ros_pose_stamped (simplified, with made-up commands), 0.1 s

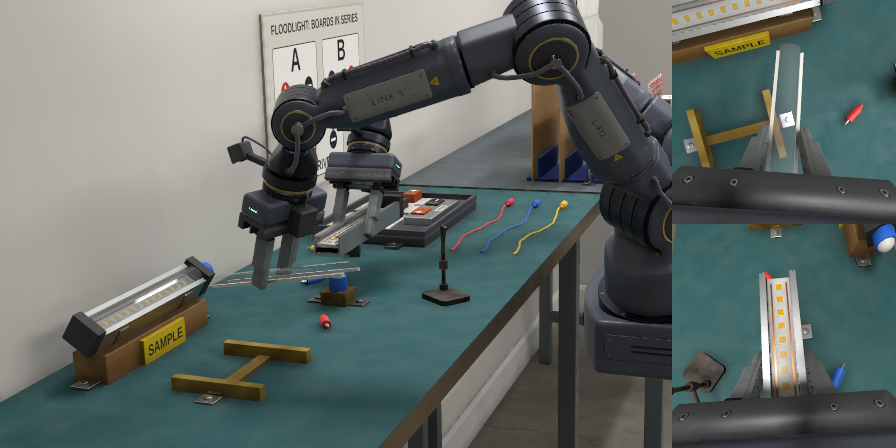R 519 175 1005, 0 53 -85, 100 0 0, 42. L 512 480 1014, 28 -10 -96, -34 -94 0, 33. Base. Camera -134 1755 1409, 39 -89 -23, -92 -39 -4
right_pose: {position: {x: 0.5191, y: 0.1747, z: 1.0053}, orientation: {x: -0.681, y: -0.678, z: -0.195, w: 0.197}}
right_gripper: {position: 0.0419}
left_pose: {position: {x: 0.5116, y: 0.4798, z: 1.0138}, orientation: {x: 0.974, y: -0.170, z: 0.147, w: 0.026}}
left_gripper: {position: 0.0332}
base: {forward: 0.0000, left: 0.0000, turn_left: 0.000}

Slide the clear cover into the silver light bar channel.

right_pose: {position: {x: 0.5189, y: 0.1748, z: 1.0059}, orientation: {x: -0.681, y: -0.679, z: -0.194, w: 0.195}}
right_gripper: {position: 0.0360}
left_pose: {position: {x: 0.5159, y: 0.4590, z: 1.0152}, orientation: {x: 0.915, y: -0.357, z: 0.176, w: 0.072}}
left_gripper: {position: 0.0311}
base: {forward: -0.0001, left: 0.0001, turn_left: 0.000}
